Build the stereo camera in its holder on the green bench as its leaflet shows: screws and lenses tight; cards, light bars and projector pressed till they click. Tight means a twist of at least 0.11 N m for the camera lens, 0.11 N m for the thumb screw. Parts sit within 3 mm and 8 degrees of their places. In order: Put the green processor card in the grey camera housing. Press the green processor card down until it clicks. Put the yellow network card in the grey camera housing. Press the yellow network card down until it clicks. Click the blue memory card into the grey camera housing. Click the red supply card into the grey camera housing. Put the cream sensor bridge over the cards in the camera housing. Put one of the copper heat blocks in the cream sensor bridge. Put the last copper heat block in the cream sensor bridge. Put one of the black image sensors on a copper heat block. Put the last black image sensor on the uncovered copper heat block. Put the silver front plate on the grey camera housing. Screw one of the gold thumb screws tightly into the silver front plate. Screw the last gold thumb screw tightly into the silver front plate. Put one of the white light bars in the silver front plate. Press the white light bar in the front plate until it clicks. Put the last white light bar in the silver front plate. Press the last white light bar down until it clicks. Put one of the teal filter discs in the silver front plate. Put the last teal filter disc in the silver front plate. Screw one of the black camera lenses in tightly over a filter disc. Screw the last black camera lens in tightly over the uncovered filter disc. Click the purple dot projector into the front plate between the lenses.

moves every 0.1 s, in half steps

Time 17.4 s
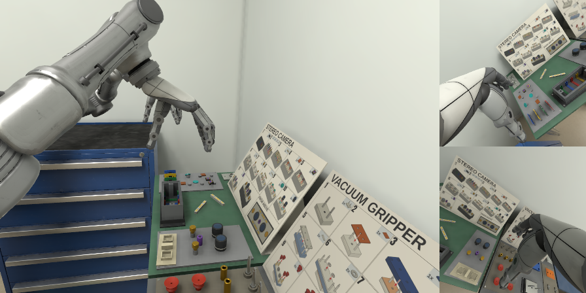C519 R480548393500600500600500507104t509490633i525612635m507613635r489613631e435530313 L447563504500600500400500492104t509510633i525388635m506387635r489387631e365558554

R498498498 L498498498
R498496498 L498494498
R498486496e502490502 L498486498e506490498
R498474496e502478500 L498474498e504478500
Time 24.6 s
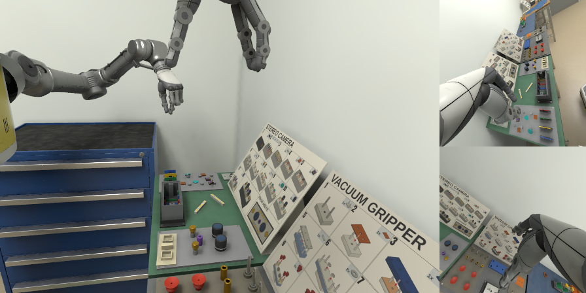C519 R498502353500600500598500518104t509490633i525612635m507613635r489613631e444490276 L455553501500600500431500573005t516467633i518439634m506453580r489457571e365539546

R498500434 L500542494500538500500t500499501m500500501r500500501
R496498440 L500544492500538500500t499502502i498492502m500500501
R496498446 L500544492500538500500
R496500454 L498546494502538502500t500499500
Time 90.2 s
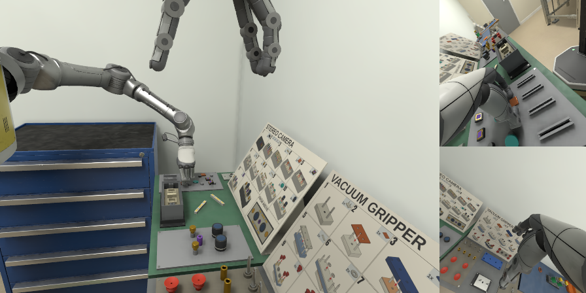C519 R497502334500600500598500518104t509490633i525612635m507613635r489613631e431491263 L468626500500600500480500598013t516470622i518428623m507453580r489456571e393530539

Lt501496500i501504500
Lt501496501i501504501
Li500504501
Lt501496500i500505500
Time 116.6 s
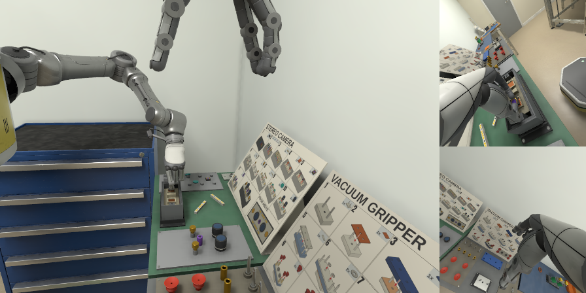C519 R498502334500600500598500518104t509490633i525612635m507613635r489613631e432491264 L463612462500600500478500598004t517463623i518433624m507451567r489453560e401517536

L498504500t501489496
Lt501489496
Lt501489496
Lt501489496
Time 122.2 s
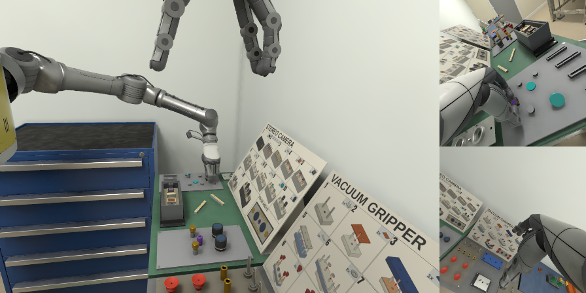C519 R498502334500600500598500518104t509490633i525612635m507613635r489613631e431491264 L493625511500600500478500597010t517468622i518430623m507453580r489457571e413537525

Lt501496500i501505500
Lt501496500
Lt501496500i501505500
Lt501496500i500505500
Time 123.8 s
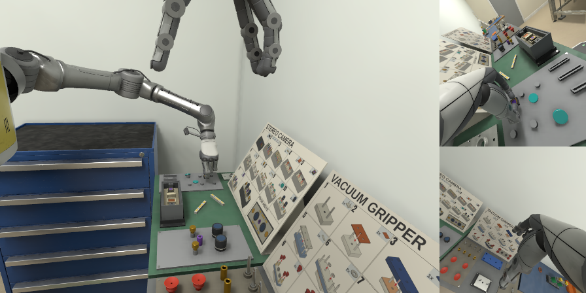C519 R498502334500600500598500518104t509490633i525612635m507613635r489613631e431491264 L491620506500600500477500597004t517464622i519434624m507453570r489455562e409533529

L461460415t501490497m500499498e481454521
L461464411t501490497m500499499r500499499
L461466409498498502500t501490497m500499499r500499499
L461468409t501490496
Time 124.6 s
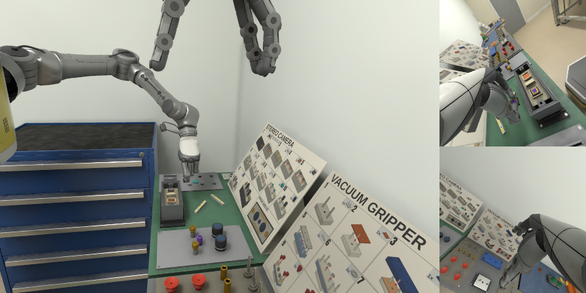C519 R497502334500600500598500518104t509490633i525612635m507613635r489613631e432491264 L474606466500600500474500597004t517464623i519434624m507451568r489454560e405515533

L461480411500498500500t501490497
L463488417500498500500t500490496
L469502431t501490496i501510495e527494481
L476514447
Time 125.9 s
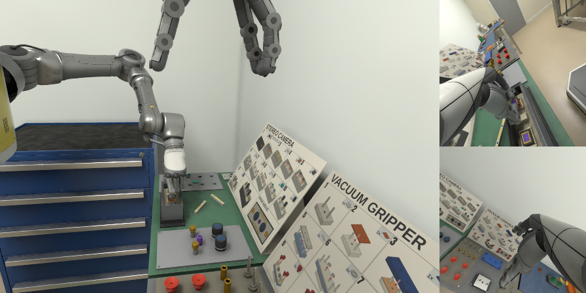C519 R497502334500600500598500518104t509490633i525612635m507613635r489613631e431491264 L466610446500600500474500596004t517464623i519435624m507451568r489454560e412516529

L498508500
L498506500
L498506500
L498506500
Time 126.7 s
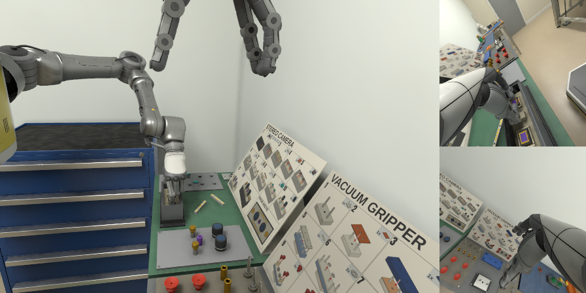C519 R498502334500600500598500518104t509490633i525612635m507613635r489613631e432491264 L466613446500600500474500597004t517464623i519435624m507451568r489454560e412518528

L494500500
L492500498
L494502498
hold
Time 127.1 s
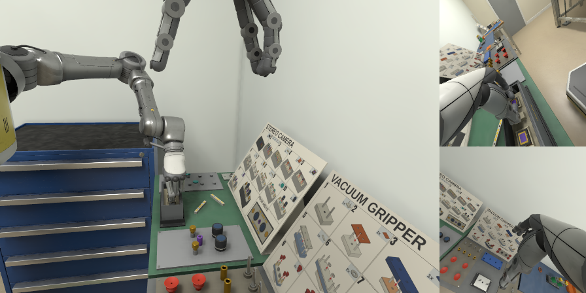C519 R498502334500600500598500518104t509490633i525612635m507613635r489613631e432491264 L465613446500600500474500597005t517464623i519435624m507451568r489454560e412518528

L496502500
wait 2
Lt501495498i501505498
Lt500500501i500501500
Lt500501500i500499500
hold
Lt500502500i500498500
Li500498500
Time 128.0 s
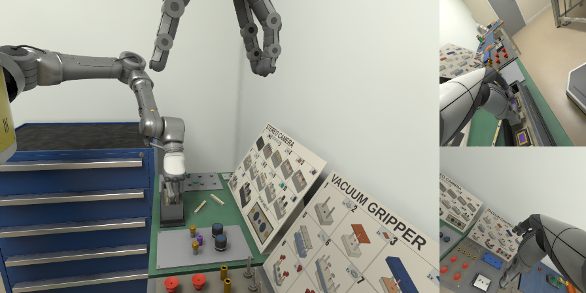C519 R497502334500600500598500518104t509490633i525612635m507613635r489613631e432491264 L465614446500600500474500597006t517465623i519434624m507451568r489454560e412518528

Lt499506500i499494500
Lt499507500
Lt499507500
hold
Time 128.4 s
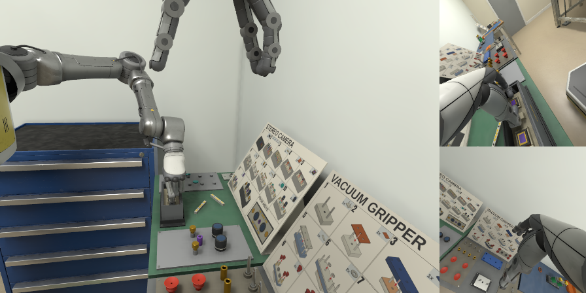C519 R497502334500600500598500518104t509490633i525612635m507613635r489613631e432491264 L465613445500600500474500597011t517468622i518430623m507451568r489454560e412518528

Lt499504501i500498501
hold
hold
L498484506500498500500
L499466514500494500500t499506501i499495501m500501503r500501503
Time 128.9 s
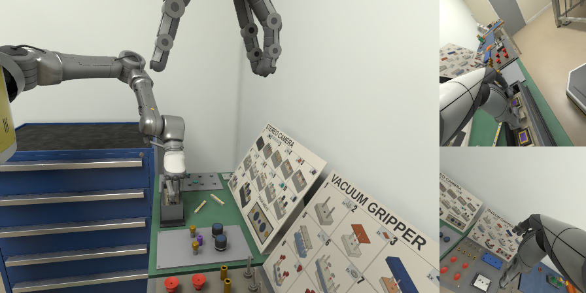C519 R498503334500600500598500518104t509490633i525612635m507613635r489613631e432491264 L465611446500600500473500596016t516472623i518428624m507451568r489454560e412517529

L505462534500484498500t499506500i499494500m500501507r500501506
L510470558500472500500t499506499i499493499m500502508r500501506e463478525
L519484581498460500500i499495499m500501508r500501506e453486530
L530496597500452500500m500500505r500501505
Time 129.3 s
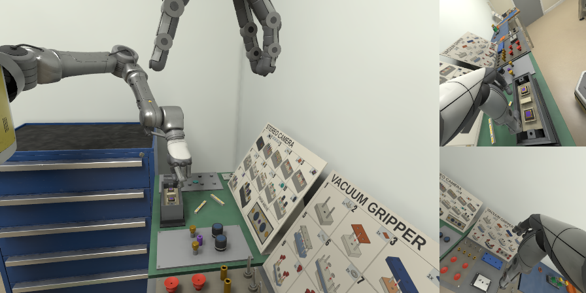C519 R497502334500600500598500518104t509490633i525612635m507613635r489613631e431491264 L469606460500600499452500588025t515479622i517420624m507454578r489456568e404513534

L536506601500446500500t500501500r500501504
L544506598500442498500m500500501
L548510596500438498500m500500501
L553510590502438498500
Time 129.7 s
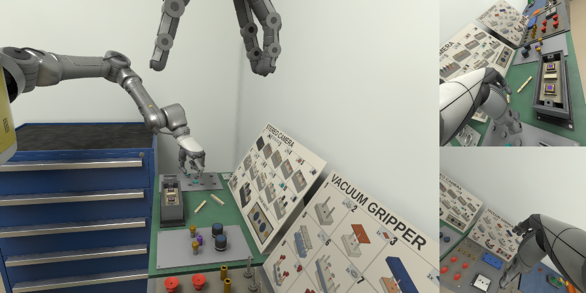C519 R497502334500600500598500518104t509490633i525612635m507613635r489613631e432491264 L479608481499600499419500559026t515479622i517420624m507453580r489456571e393518540

L559510588502438500500
L563508584502440498500
L569508580502440498500
L575510575502440498500
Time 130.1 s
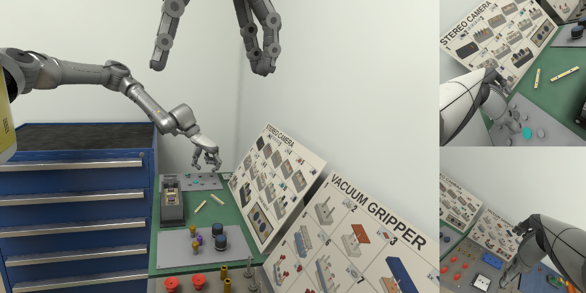C519 R497502334500600500598500518104t509490633i525612635m507613635r489613631e432491264 L493610498499600499402499519026t515479622i517420624m507453580r489456571e392527540

L579510571502444498500
L582508567502450498500e555536466
L586508563502458498500e563526460
L588508559502468498500
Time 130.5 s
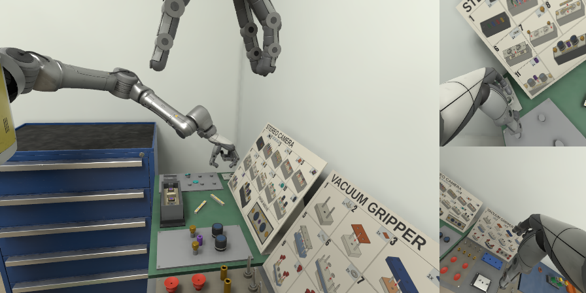C519 R497502334500600500598500518104t509490633i525612635m507613635r489613631e432491264 L509612511499600499401499488026t515479622i517420624m507453580r489456571e402533534

L586512553
L582514545504494498500
L559518532
L539520519
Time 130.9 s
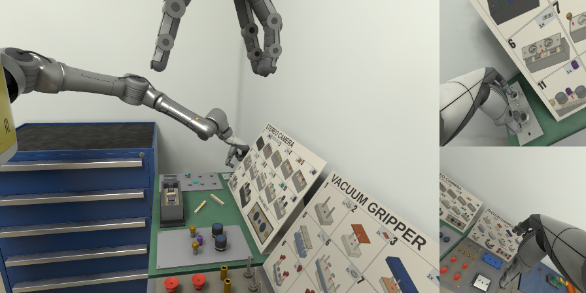C519 R498503334500600500598500518104t509490633i525612635m507613635r489613631e432491264 L526617522499600499402499480026t515479622i517420624m507453580r489456571e415538523

L516516509
L504506500
hold
hold
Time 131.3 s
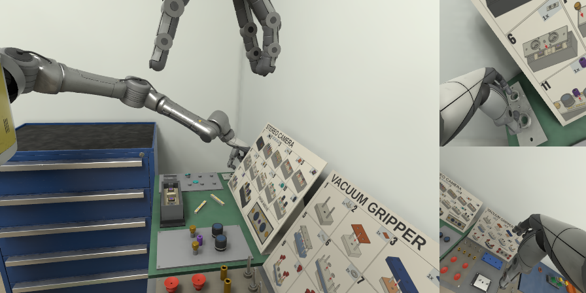C519 R497502334500600500598500518104t509490633i525612635m507613635r489613631e431491264 L528618522500600500402500480026t515479622i517420624m507453580r489456571e418540520

L498500498
hold
hold
hold
L498512500
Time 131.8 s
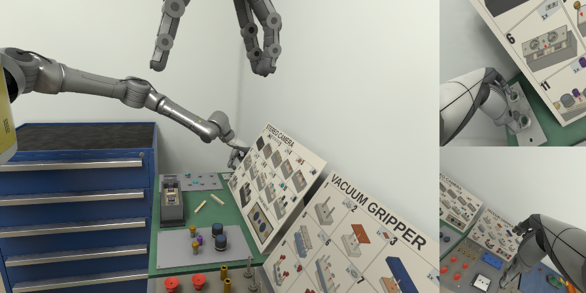C519 R498502334500600500598500518104t509490633i525612635m507613635r489613631e431491264 L528618522500600500402500480026t515479622i517420624m507453580r489456571e418540520

L498526500
L498532498
L498524500
L498512498
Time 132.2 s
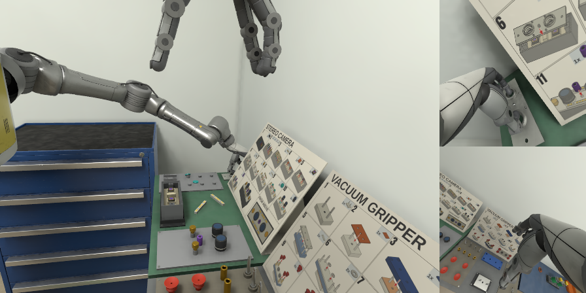C519 R498502334500600500598500518104t509490633i525612635m507613635r489613631e432491264 L528625522500600500402500480026t515479622i517420624m507453580r489456571e419544518

hold
hold
L496498500498500500500t500499500i500502500
Lt501495500i501505500
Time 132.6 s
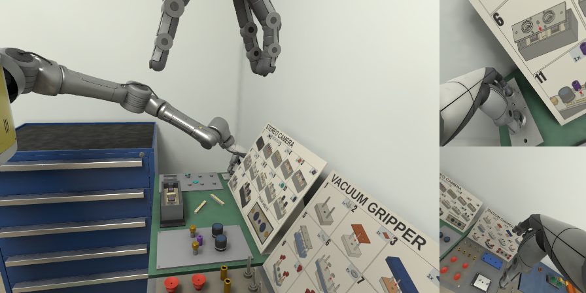C519 R497502334500600500598500518104t509490633i525612635m507613635r489613631e431491264 L528625522500600500402500480026t515479622i517420624m507453580r489456571e419544517

hold
Lt501496500i501505500
Lt500501500i500501500
Lt500496499i500505498m500500499r500500499
Lt500495499m500500498r500500498
Li501505499m500500497r500500497
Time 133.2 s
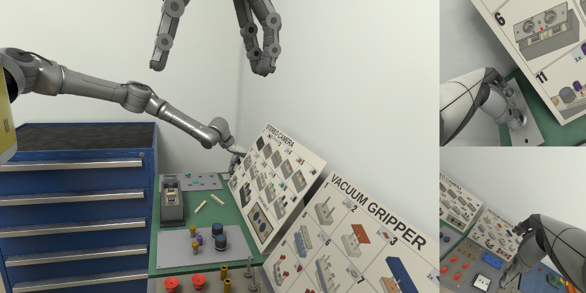C519 R497502334500600500598500518104t509490633i525612635m507613635r489613631e431491264 L528625522500600499402500480020t515475622i517425623m507453579r489456570e419544517

Lt500494499m500500497
Lt500493499i501506499m500500497r500499497
Lt500492498i501507498m500500497r500500497
Lt500491498i501508498m500500497r500500497
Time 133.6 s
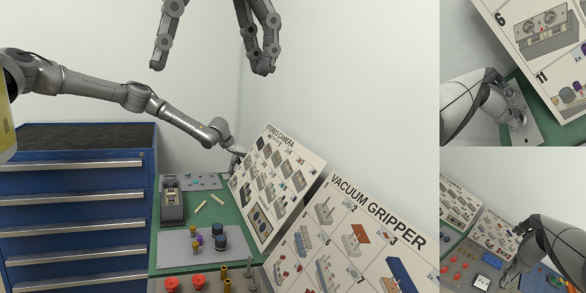C519 R497502334500600500598500518104t509490633i525612635m507613635r489613631e432491264 L528625522500600499402500480019t516475622i517425623m507453575r489456566e419544517

Lt500491498i501509497m500500497r500499498
Lt501490498m500499498r500499498
Lt501489498i502510497
Lt501488497
L498498498t501487497i502512496
Lt501487497
L496496500t501486496i502513495m500500499
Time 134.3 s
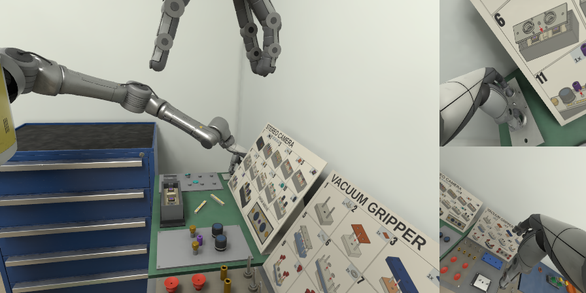C519 R497502334500600500598500518104t509490633i525612635m507613635r489613631e432491264 L528625522500600499402500480019t516475622i518426623m507452572r489455563e419544517

L496496500t501485496i502514495r500499499
L496494500t501487497i502512496m500500497r500499498
Lt500491497i501509497r500499498
L496492500t500491497m500499498r500499498
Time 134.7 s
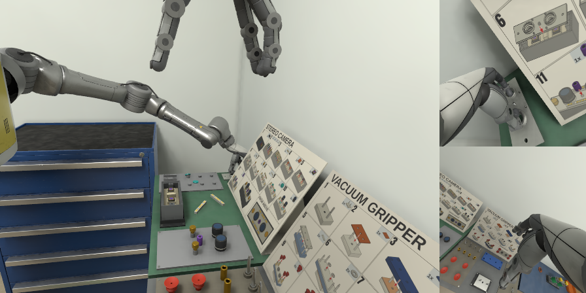C519 R498502334500600500598500518104t509490633i525612635m507613635r489613631e431491264 L528625522500600499402500480019t516474623i517425624m507452569r489454562e419544518

L496488498t500491497m500499499
L488476496t500491498e496482508
L476464495t500491498m500500499
L448456490t501490498i502510497
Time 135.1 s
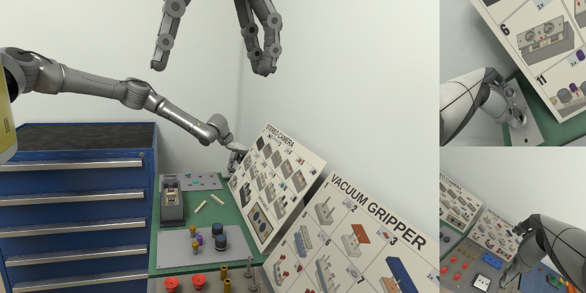C519 R498502334500600500598500518104t509490633i525612635m507613635r489613631e431491263 L526621522500600500402500480020t516474622i517425624m507451568r489453560e416540521

L421460483t501488497i502512496
L405466477t501486496i502514495
L401472472t501484495i502516494
L401478466t501482494i503517493e434480542
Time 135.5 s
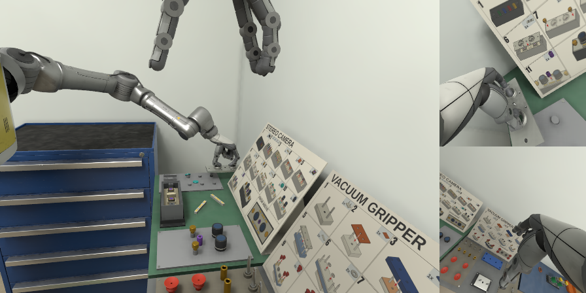C519 R497502334500600500598500518104t509490633i525612635m507613635r489613631e431491263 L511614518501600500402501480020t516474623i517426624m507451568r489453560e400535534

L401482462498504502500t502480494i504519492e439476536
L404482455498518502500t502480494e439472532
L406482451498534502500t502480494e443466528
L408482445498548502500t501480493e447460524
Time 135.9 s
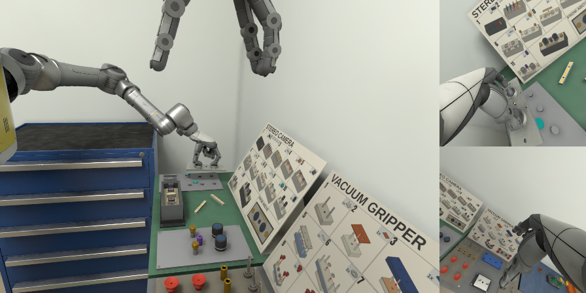C519 R498502334500600500598500518104t509490633i525612635m507613635r489613631e432491264 L488610508501600500400501492019t516474623i519425624m507451568r489453560e386529542

L414480441498558500500t502480493e459458518
L426480435496562500500t502480493e474454511
L433482430496564502500t502480493e492446506
L443480428496564502500t502480493
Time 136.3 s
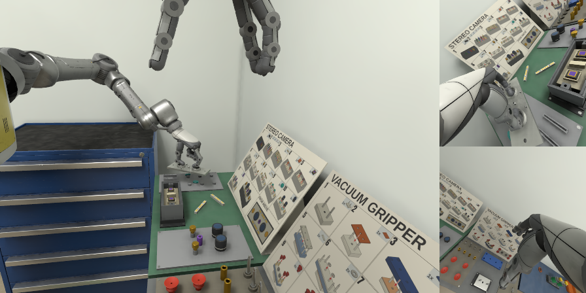C519 R497502334500600500598500518104t509490633i525612635m507613635r489613631e432491264 L474606497501600499404501529019t516474623i519425624m507451568r489453560e378520545

L451480426498564502500t502480493
L461480419498564502500t502480493
L469480413498564502500t502480493
L479480407498564502500t502480493
